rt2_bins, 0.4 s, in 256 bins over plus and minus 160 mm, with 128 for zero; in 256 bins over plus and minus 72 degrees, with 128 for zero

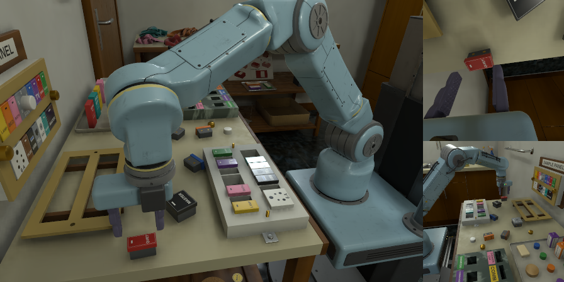R 593 265 64, 0 0 -100, -100 -5 0, 51. Camera 576 600 388, -17 -86 -48, -98 19 2

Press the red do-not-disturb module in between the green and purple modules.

0 129 129 127 128 128 129 75
